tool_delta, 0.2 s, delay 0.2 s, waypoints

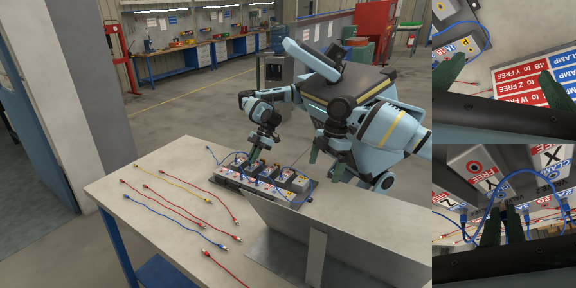R 104 594 981, -49 80 -34, 57 0 -82, 11. L 308 478 698, -19 98 -5, 25 0 -97, 110. Base. Camera 686, -4 45 89, 100 10 0

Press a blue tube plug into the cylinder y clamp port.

R509499513500502500490 L500499500500501501500
